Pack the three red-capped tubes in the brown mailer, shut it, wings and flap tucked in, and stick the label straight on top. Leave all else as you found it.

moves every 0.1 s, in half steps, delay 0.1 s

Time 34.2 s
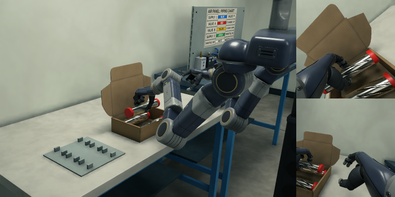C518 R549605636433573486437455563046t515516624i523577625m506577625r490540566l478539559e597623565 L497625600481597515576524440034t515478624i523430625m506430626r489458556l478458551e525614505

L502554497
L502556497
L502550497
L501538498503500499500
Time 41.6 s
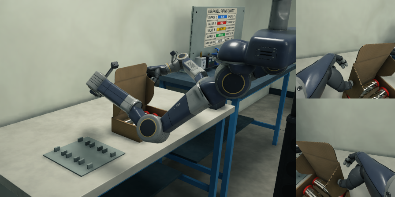C518 R499604638453567442414480547049t516513625i523577625m506577625r490540566l478539559e571595586 L460604589545567560566520428049t515487624i523423626m506422625r490460566l479461559e509603490

R503494483519480520500t504503499 L519492504515520522500t505499500
R517500475518488522500 L530498492517512523500t504498501
R532504468518496524500t503504500 L541504477519506523500t503498501
R540508463519498527500 L547508469521504524500t503498501
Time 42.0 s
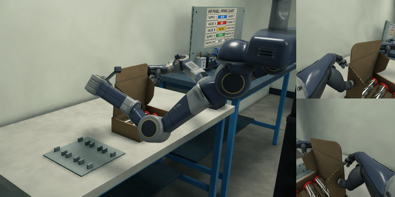C518 R500603635451568446413462531048t517514624i523577625m506577625r490540566l478539559e572596586 L464603589541568561550539423049t517486624i523423626m506422625r490460566l479461559e511606490

R542510462519496527500t502503500 L548510468522502526500t502498500
R543518465519496527500 L546516468522504526500
R542524466519496527500 L543522469523506525500t501499500
R541528468517494526500t501501500e527534465 L542526471523504525500
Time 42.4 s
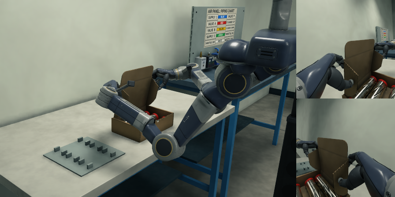C518 R508606628439565455422441521045t517517624i523578625m506577625r490540566l478539559e577607576 L473606582530564571539559429047t517484625i523422626m506422625r490460566l479461559e523618485

R537532471517494526500 L539530472521504524500t500499499
R535536474517494526500t500500501 L535534474521506524500
R532538477517494526500i500498500 L532538477519506523500i501502499
R528538479517494523500 L527540481518506522500t501499500
